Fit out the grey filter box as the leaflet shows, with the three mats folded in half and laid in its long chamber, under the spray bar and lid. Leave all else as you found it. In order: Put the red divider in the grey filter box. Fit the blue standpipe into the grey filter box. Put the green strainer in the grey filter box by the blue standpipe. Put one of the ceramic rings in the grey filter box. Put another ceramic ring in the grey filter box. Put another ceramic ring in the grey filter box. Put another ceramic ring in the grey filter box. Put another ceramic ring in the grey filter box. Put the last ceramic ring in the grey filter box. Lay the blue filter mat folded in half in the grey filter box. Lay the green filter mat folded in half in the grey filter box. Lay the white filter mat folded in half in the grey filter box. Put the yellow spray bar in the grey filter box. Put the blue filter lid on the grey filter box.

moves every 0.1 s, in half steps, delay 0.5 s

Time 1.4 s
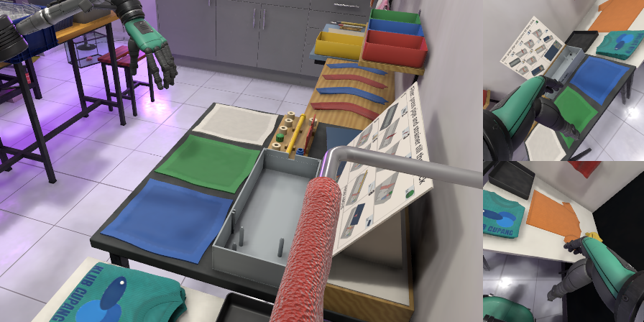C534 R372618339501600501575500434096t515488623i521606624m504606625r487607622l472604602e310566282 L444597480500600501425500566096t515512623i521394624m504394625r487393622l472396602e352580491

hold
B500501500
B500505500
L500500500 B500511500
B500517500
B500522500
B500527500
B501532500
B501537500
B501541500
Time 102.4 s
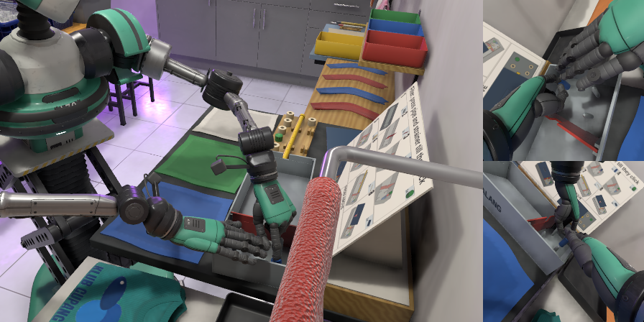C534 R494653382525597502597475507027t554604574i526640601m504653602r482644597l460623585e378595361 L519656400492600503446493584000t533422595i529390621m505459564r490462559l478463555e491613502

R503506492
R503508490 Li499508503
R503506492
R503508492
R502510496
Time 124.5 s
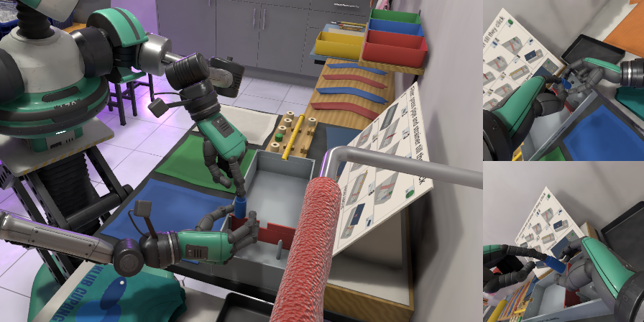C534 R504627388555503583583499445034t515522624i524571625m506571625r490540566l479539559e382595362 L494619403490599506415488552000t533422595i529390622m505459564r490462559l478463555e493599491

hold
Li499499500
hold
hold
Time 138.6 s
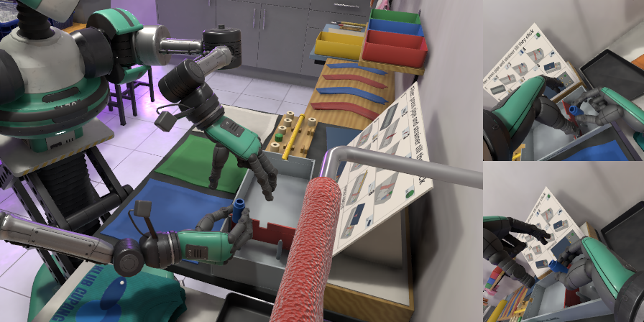C534 R504627388555503583583499445015t516526624i524555626m506555625r490543556l478542551e382595362 L505613392508600497406509532096t516509624i523394624m506400626r490461564l479462559e492578485

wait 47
Rt505547476i494475486
hold
hold
hold
hold
hold
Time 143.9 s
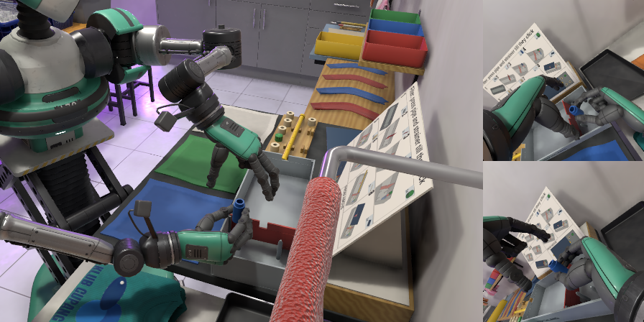C534 R504627388555503583583499445015t516526624i524555626m506555625r490543556l478542551e382595362 L505613392508600497406509532096t515512623i523394624m507394625r490460566l479461560e492578485

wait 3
Lt500491502i500509502m500504500
Lt500485502i500515502m500510500
Lt500485501i500515501m500512500
Lt499490500i500510500m500512500
Lt499491499i500510499m500512500
Lt500489500i500511500m500512500
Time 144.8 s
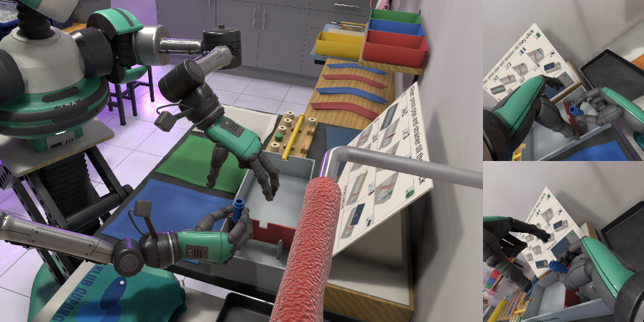C534 R504627388555503583583499445014t516525624i524555625m506555625r490543556l478542551e382595362 L505613392508600497406509532096t515512623i523395624m507394625r490460566l479461560e492578485

Lt500488500i500511500m500512500
Lt500489500i500512500m500512500
Lt500491500i500505500m500512500
Lt500498500i500505500m500505500
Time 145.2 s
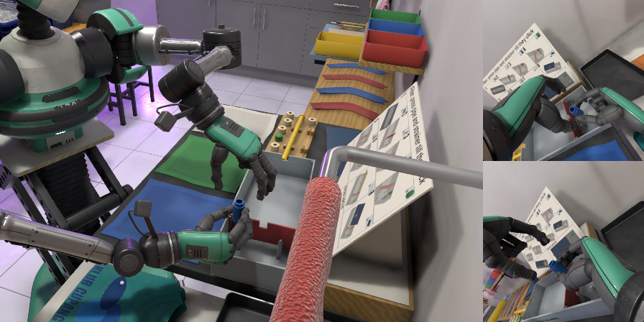C534 R504627388555503583583499445014t516525624i524555625m506555625r490543556l478542551e382595362 L505613392508600497406509532069t515495625i523412626m507409625r490460566l479461560e492578485

Lt500497500m500504500
Lt500499500i500502500
Lt501491498i500504499m500505499r500500499l500500499
Lt500499500i500501500m500501500r500500501l501500500
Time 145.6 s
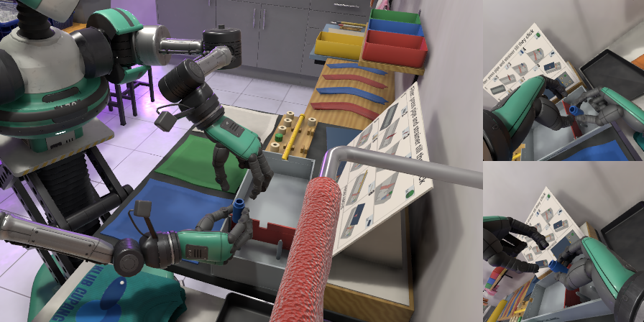C534 R504627388555503583583499445014t516525624i524555625m506555625r490543556l478542551e382595362 L505613392508600497406509532037t515480625i523428625m507426625r490460566l479461560e492578485

Lt500499500r500500501
Lt500502500
Lt500501500
hold
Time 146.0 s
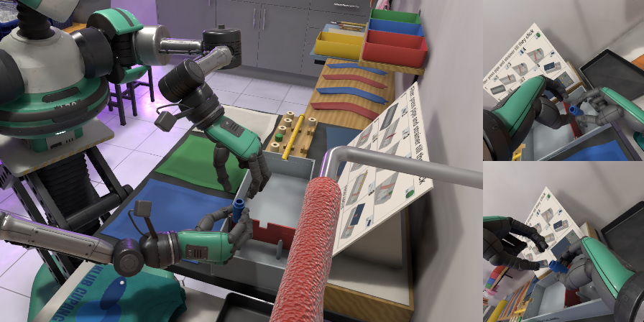C534 R504627388555503583583499445014t516525624i524555625m506555625r490543556l478542551e382595362 L505613392508600497406509532032t515478625i523430626m507430625r490460566l479461560e492578485

hold
Rt506547476i494474486
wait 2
L500500500
L500504500
L500506502
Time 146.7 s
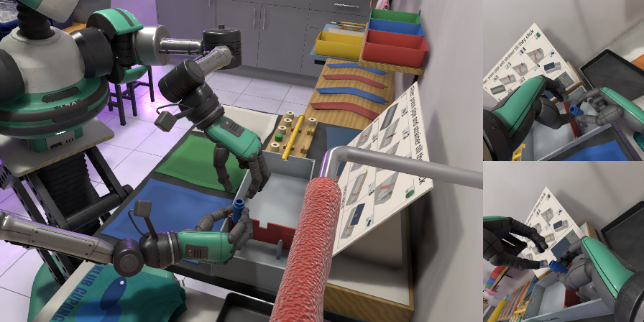C534 R504627388555503583583499445014t516525624i524555625m506555625r490543556l478542551e382595362 L505613392508600497406509532030t515476624i523431626m507431625r490460566l479461560e492578485

L500508502
L500508502502498502500
L500508502
L500508502
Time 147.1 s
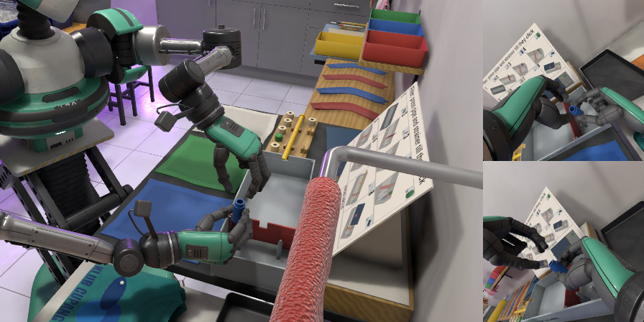C534 R504627388555503583583499445014t517525624i523555626m506554625r490543556l478542551e382595362 L505613392508600497406509532030t515476624i523431626m507431625r490460566l479461560e492578485

L500508502500500502500
L500508502
L500508500
L500510500
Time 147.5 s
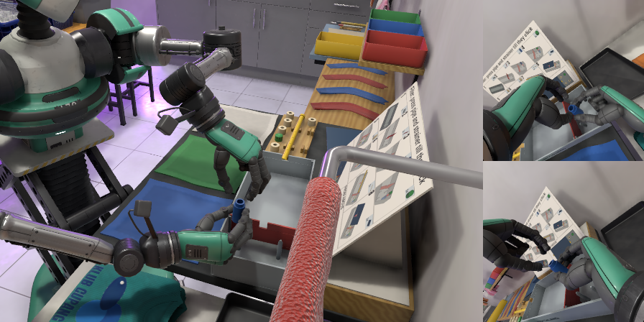C534 R504627388555503583583499445014t517525624i523555626m506554625r490543556l478542551e382596362 L505615392507600497405507531030t515476624i523431626m507431625r490460566l479461560e492579485

L498510500
L498510500
L500510500
L500510500
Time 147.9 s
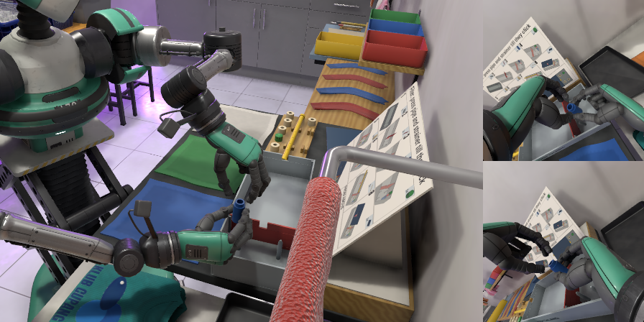C534 R504627388555503583583499445014t517525624i523555626m506554625r490543556l478542551e382595362 L505617392506600498405506531030t515476624i523431626m507431625r490460566l479461560e492580486

L500510502
L498508502
L500506500
L500502500
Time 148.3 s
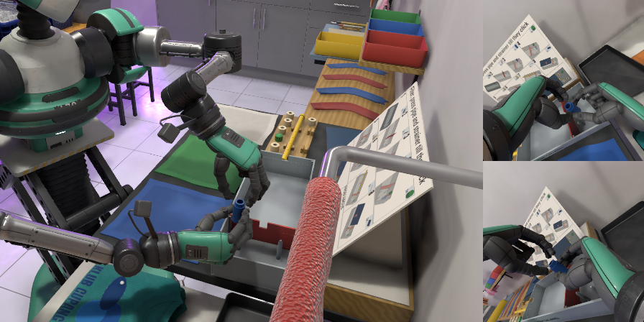C534 R504627388555503583583499445014t517525624i523555626m506554625r490543556l478542551e382595362 L505619392506600498405506531030t515476624i523431626m507431625r490460566l479461560e492581486

hold
hold
L500498500t500499500i500502500m500502500
L500498498t500495500i500505500m500505500
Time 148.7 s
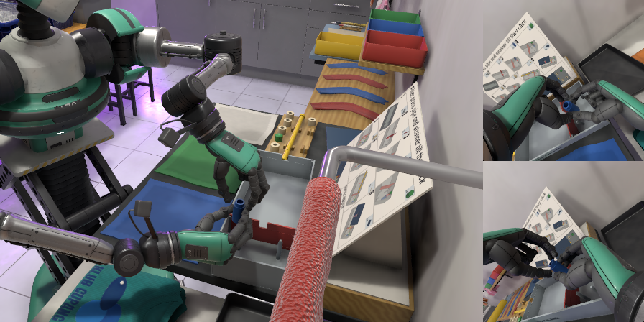C534 R504627388555503583583499445014t517525624i523555626m506554625r490543556l478542551e382596362 L504621392506600498405507531030t515476624i523431626m507431625r490460566l479461560e492582486

Li500505500m500505500
Lt500496500i500506500m500505500
Lt500496500i500506500m500505500
Lt500496500i500506500m500505500
Lt500496500i500506500m500506500
Lt500501500i500501500m500506500
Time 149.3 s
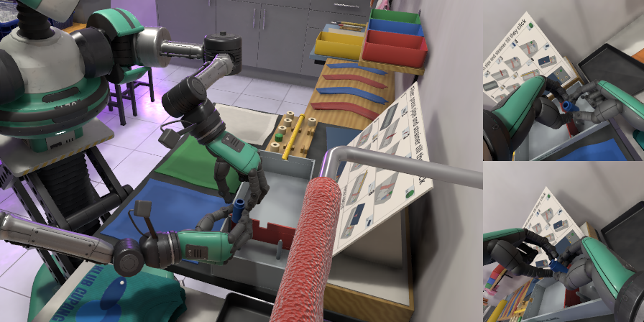C534 R504627388555503583583499445014t517525624i523555626m506554625r490543556l478542551e382595362 L505621392506600498405506531026t515475624i523433626m507433625r490460566l479461560e492582486

Lt500496499i500503499m500502499
Lt501487496i499507497m499505496r500500498l500500498
Lt502480493i498510496m499508495r500500497l500500497
Lt501486495i498508497m499507496r500500497
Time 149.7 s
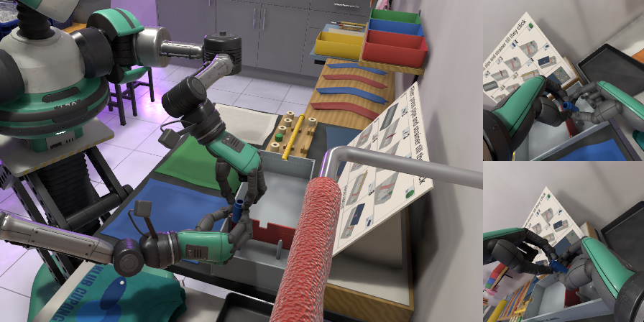C534 R504627388555503583583499445014t517525624i523555626m506554625r490543556l478542551e382596362 L505621392506600498405507531014t515470624i523440626m507440626r490460566l479461560e492582485

Rt504547476i495474486m499480488 Lt502487496m500508496r500500497l501500497
Lm500509496r500500497
Rt503538485i496480491m499485492 Lr500500497l501499498
Rt501514497i498493497m500494497 Lr500500497l500500498
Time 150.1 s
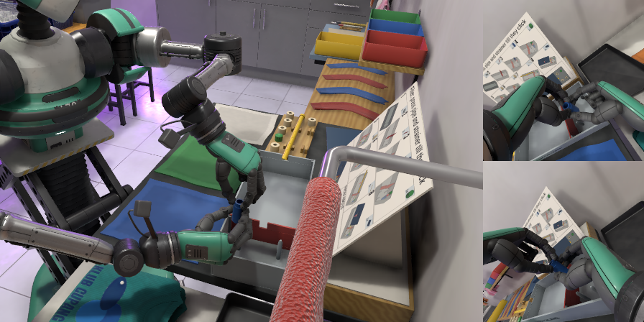C534 R504627388555503583583499445014t517525624i523555626m506555625r490543556l478542551e382596362 L505621392506600498405507531010t515467624i524443625m506441625r490460565l479461559e492582485

Rt500499500i499501500m499500500
Rm498501500 Lr500499497l500500498
Rt500499500i499502500m499502500 Ll500499498
Rt500499499i499502499m499502499
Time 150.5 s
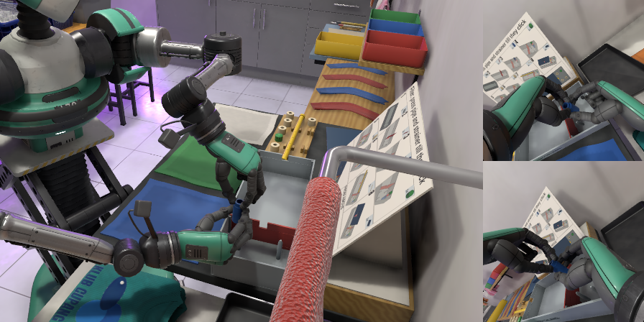C534 R504627388555503583583499445015t516525624i524555626m506555625r490543556l478542551e382595362 L505621392506600498405507531010t515467624i524443625m506441625r490460561l479461555e492582485

Rt500497499i500507499m499507499r500499501l500499501 Lr499499499l500499499
Rt500494500i500513500m500513500r500500503l501498504
Rt499491501i500517501m501517501r500498506l500499503
Rt499492501i500515501m501515501r500499503l501498505 Lt502486496r500499499l500499499
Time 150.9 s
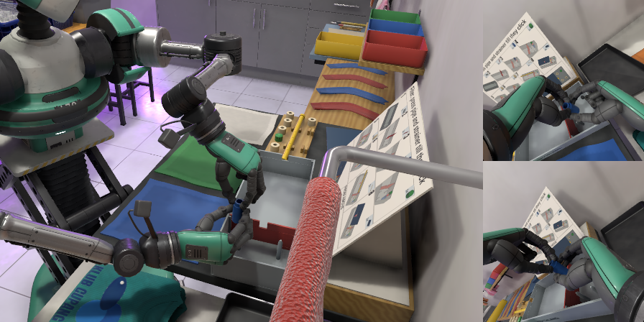C534 R504627388555503583583499445019t516523625i524557626m506556625r490543556l478542551e382595362 L505621392506600498405507531010t515467624i523443625m506442625r491459558l479460553e492582485

Rt499497500i501509500r500497504l500500503
Rm500504500r500498503l500500503
Rt500501500r500499503l500500502
Rr500500502
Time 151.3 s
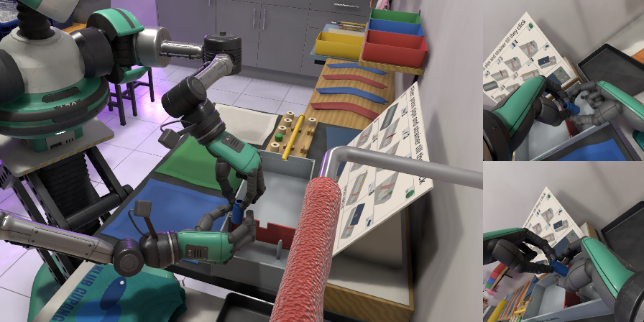C534 R504627388555503583583499445039t516516624i523570626m506570625r490542560l478541554e382595362 L505621392506600498405507531010t515467624i523443625m507442625r490459557l478459551e492582485

hold
Rr500501501l501500501
Rr500501501
Rl500499501
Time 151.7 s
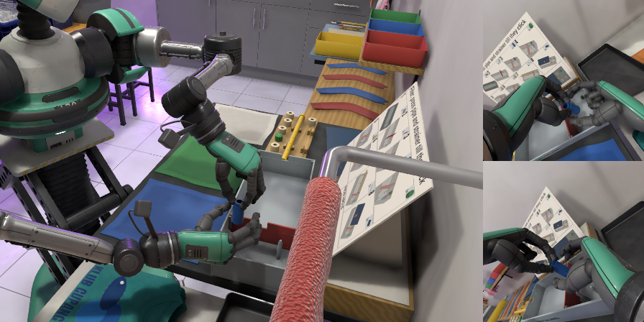C534 R504627388555503583583499445051t515514625i524579626m506579625r490539564l478540558e382596362 L505621392506600498405507531010t515467624i523443625m507442625r490458556l478458551e492582485

Rl500499501
hold
R498500498
R488498483
R475498463
R460496442498500502500
R446494432494500503500
R439488444485500511500
R437484464476500516500
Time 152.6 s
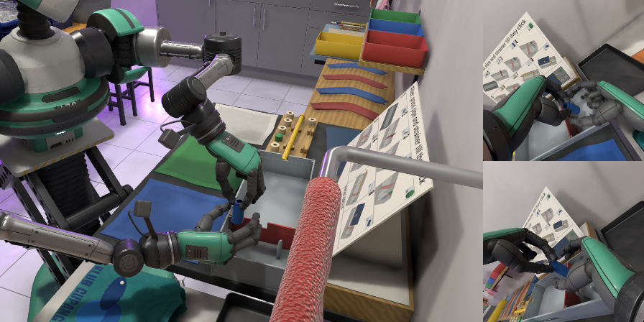C534 R504627387555503583583499445051t515514625i524579626m506579625r490540566l479539560e381595362 L505621392506600498405507531010t515467624i523443625m507442625r490458556l478458551e492582485

R438480476470500519500
R438482478468500521500
R438482480468500521500
R440482480468498521500
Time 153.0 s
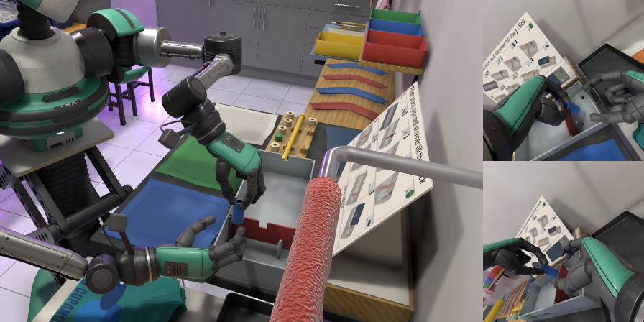C534 R495626376555507583583499445051t515514625i524579626m506579625r490540566l479539560e375592359 L505621392506600498405506531010t515467624i523443625m507442625r490458556l478458551e492582485

R440480480468498523500
R440480480468500523500e464418523
R443482482470500519500e456444518
R461488486479498512500e467474509
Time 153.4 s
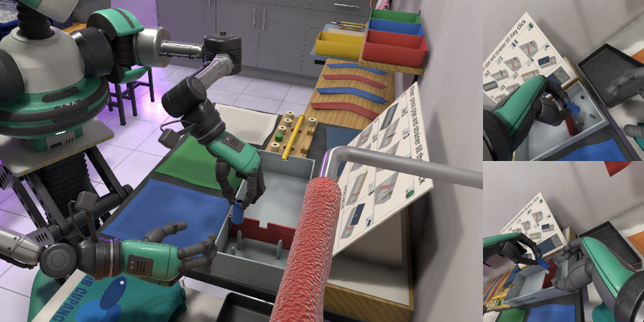C534 R482624371553530579583499444051t515514625i524579626m506579625r490540566l479539560e363578356 L505621392506600498405506531010t515467624i523443625m507442625r490458556l478458551e492582485

Re486492503
hold
R502500502500500502500
hold
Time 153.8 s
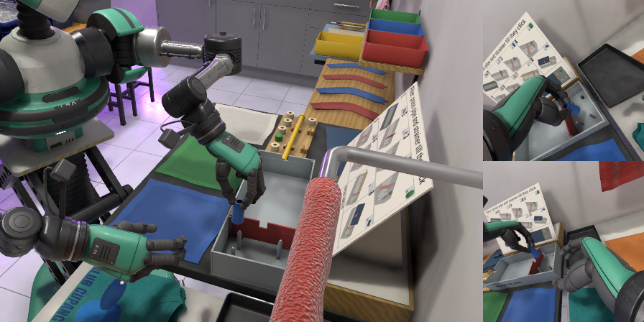C534 R470621367547554570583499444051t515514625i524579626m506579625r490540566l479539560e355561359 L505621392506600498405506531009t515467624i523443625m507442625r490458556l478458551e492582485

R500498502
Li499506498m499509495r500499500
hold
hold
